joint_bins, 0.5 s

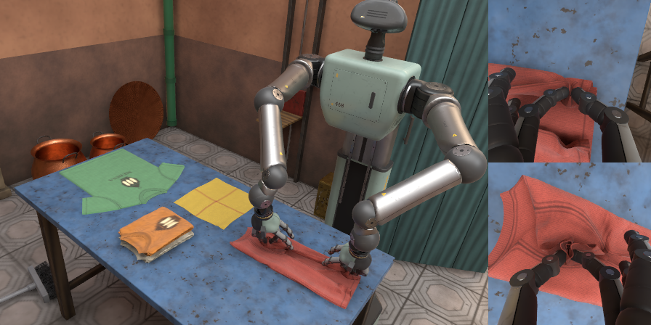R joints 88 -6 -131 51 -66 39 29, 541 -41 842, -33 -2 -94, -47 87 15, 1, tips 0 -12 145, 23 78 145, 0 7 147, -23 78 145. L joints 83 36 -115 80 -69 23 50, 465 229 830, -38 -19 -91, -14 98 -14, 1, tips 0 11 145, 23 -77 145, 0 -8 147, -23 -78 145. Torso joints 790. Base. Camera 1434 511 1716, -70 -53 -48, -63 77 6

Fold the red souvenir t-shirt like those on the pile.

126 122 122 118 127 137 123 0 128 128 128 128 128 128 128 128 128 128 128 128 127 126 128 124 127 132 126 0 128 128 128 128 128 128 128 128 128 128 128 128 128 128 128 128
